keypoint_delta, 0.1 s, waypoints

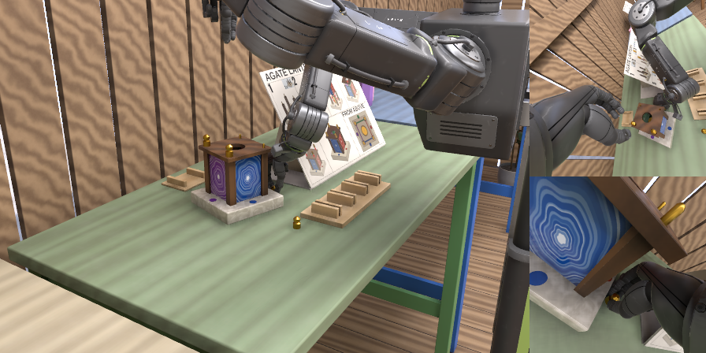R 17 481 1157, 0 100 0, -61 0 79, 6, tips 13 29 104, 21 47 105, 6 49 105, -8 34 52, -17 33 48. L -69 119 1017, 0 100 0, 0 0 -100, 27, tips 12 -20 105, 20 -59 106, 5 -59 105, -8 -33 55, -18 -33 50. Base. Camera 502, 0 36 93, 100 1 0

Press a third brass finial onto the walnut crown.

R500486500495500505503500495t501512496i498493497m500493497r500500498l500500499 L500499499500500497500500506t500500500i500499499l500500500 B500500500
